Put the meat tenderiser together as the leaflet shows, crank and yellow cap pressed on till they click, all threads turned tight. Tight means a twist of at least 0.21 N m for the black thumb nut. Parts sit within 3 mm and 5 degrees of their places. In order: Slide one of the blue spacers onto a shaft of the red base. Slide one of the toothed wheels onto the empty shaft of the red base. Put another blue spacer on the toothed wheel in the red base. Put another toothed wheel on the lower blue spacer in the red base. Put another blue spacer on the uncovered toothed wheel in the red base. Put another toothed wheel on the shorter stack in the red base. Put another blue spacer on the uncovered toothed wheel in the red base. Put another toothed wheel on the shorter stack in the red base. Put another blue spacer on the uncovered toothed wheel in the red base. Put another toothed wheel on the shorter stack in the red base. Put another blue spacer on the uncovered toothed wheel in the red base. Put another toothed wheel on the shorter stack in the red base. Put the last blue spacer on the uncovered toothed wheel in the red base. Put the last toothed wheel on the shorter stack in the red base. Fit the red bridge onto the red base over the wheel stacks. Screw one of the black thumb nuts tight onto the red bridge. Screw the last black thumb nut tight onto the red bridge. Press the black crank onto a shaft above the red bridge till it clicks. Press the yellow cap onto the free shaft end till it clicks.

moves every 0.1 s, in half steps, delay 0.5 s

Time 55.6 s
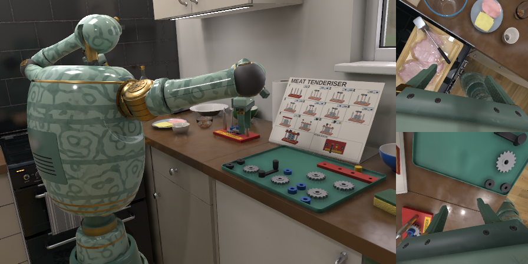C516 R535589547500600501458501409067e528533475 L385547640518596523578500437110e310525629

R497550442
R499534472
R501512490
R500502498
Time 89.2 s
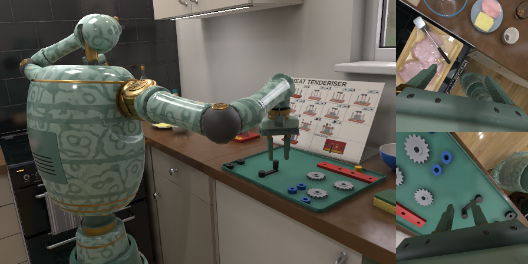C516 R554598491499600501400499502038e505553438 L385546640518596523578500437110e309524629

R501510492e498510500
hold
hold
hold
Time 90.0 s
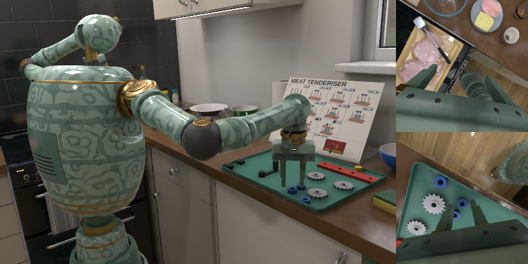C516 R557608467499600500404499526038e495559432 L385547640518596523578500437110e310524629

R500512500
R500506500
hold
hold
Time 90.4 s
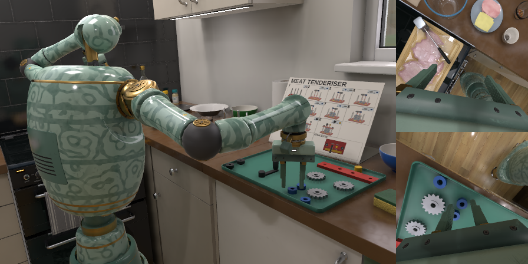C516 R557610468499600500403499526038e495559432 L385546640518596523578500437110e310524629

R498500500500500498484
hold
hold
R500498498500500500495
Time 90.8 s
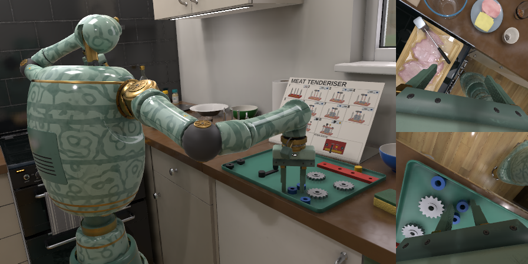C516 R557612468499600500403499526038e495560432 L385546640518596523578500437110e310524629

hold
R500500500
R500496502
R501470506
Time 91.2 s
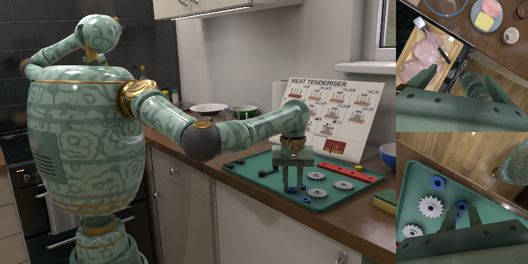C516 R557612468500600500403500526024e495560432 L385546640518596523578500437110e310524629

R498444514500498500500
R491440547500488500500e522484512
R488452582500478502500
R488466600500472502500
R486476604502470500500
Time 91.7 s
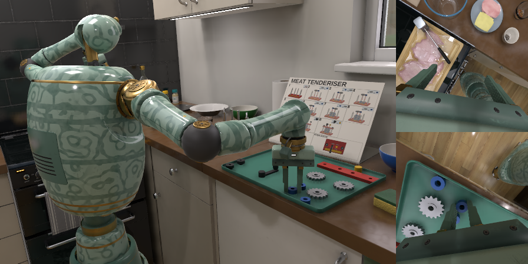C516 R557612468500600500403500526024e495560432 L385546639518596523578500437110e310524629

R486478606502468500500
R484478607502468500500
R484478607502470500500
R486478606502470500500
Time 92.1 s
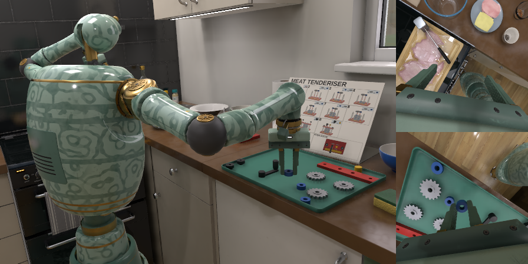C516 R556601477500600500402500518024e499556434 L385546639518596523578501437110e309524629

R485478609502470502500
R484478607502470502500
R487478608502470500500
R487478608502470500500
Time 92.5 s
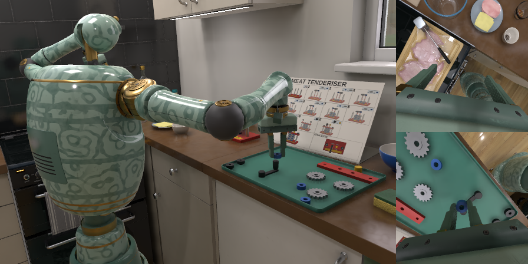C516 R552596500500600500400500495024e510550443 L385546639518596523578501437110e309524629

R485478609502468500500
R484478607502468500500e527462591 Le500502500
R486478606502470500500
R486476606502470500500
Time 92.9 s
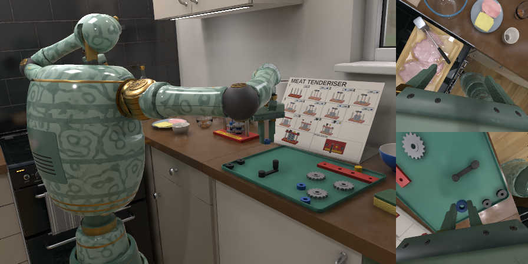C516 R549591523500600500404500472024e521542457 L385546640518596523578501437110e309524629

R484478607502470500500
R485478609502468500500
R487478608502468500500
R486478606502470500500
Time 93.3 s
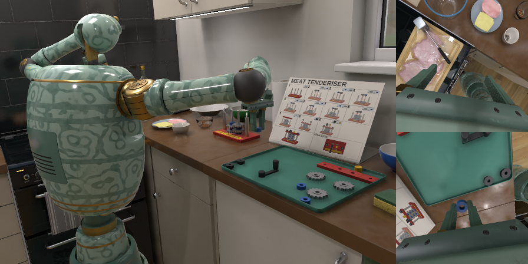C516 R546586546499600500413500451024e529534477 L385547639518596523578501437110e309524629

R486480606502470498500
R486482606502470498500
R486484606500470500500
R486488604500470500500
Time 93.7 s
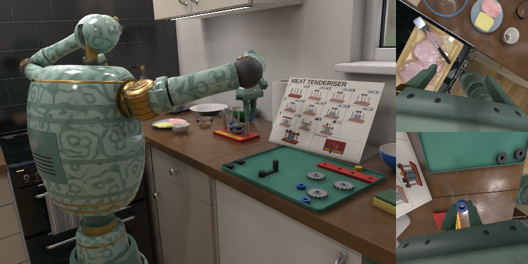C516 R543582569499600500426500432024e531529499 L385546640518596523578501437110e310524629

R491502582502474498500
R494514553502482498500
R499512524502490500500
hold
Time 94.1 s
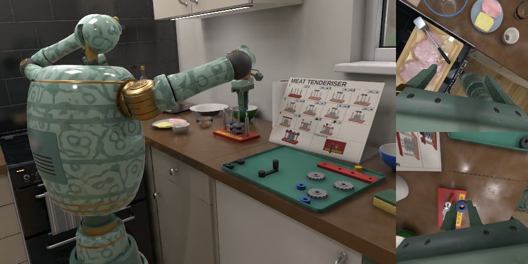C516 R540577592499600500444500417024e526525522 L385547640518596523578501437110e310524629

R502498500
hold
hold
R500504498
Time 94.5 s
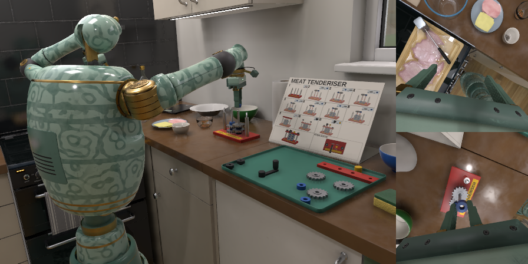C516 R537578610499600500460500408024e516527542 L385547640518596523578501437110e309524629

R500510498
R500516498
R500520500
R500532500
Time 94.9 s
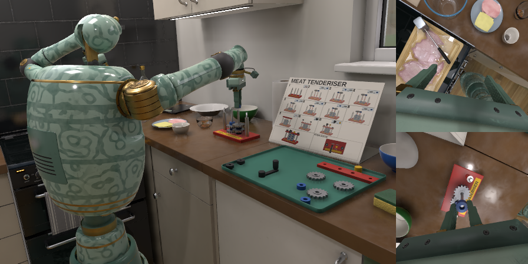C516 R537578611499600500462500408024e515527543 L385547640518596523578500437110e309524629

R500546498
R500556498
R500556500
R500542500
